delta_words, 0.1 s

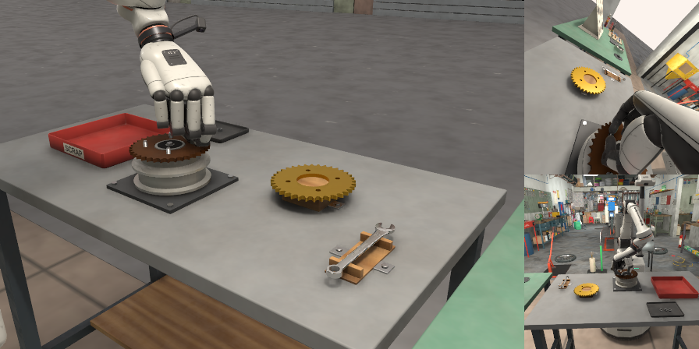R -135 329 920, 0 100 0, 55 1 -83, 0, tips 24 51 154, 26 79 156, 9 63 96, -14 58 85, -31 57 77. Base. Camera 409, -1 39 92, 100 1 0

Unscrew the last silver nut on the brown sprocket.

R down 1 near 1 ccw 26t500503499i500497499m500500500r500500500l500500501 B500500500
